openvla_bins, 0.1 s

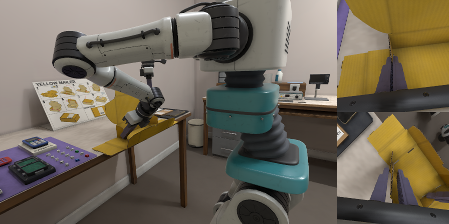R -99 -72 940, 4 97 24, 13 23 -96, 20. L -198 104 781, -57 61 55, 54 -22 81, 2. Base. Camera 300, -4 -97 -23

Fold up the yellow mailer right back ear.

129 129 128 128 128 128 32 128 128 128 128 128 128 1 128 128 128
